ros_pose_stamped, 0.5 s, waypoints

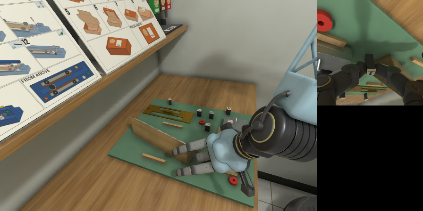R 727 224 63, 46 -33 -83, 78 59 19, 10, tips 0 -18 176, 30 94 176, 0 15 177, -30 95 176. Camera 696 590 511, 37 -74 -56, -91 -40 -8
pose: {position: {x: 0.7271, y: 0.2243, z: 0.0635}, orientation: {x: 0.450, y: 0.843, z: -0.041, w: 0.292}}
gripper: {position: 0.0096}
thumb: {thumb_x: 0.0000, thumb_y: -0.0176, thumb_z: 0.1757}
index: {index_x: 0.0303, index_y: 0.0945, index_z: 0.1761}
middle: {middle_x: 0.0000, middle_y: 0.0154, middle_z: 0.1769}
ring: {ring_x: -0.0303, ring_y: 0.0955, ring_z: 0.1759}

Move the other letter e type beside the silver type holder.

pose: {position: {x: 0.7267, y: 0.2245, z: 0.0589}, orientation: {x: 0.450, y: 0.843, z: -0.040, w: 0.291}}
gripper: {position: 0.0000}
thumb: {thumb_x: 0.0000, thumb_y: -0.0100, thumb_z: 0.1728}
index: {index_x: 0.0303, index_y: 0.0951, index_z: 0.1765}
middle: {middle_x: 0.0000, middle_y: 0.0063, middle_z: 0.1733}
ring: {ring_x: -0.0303, ring_y: 0.0953, ring_z: 0.1760}
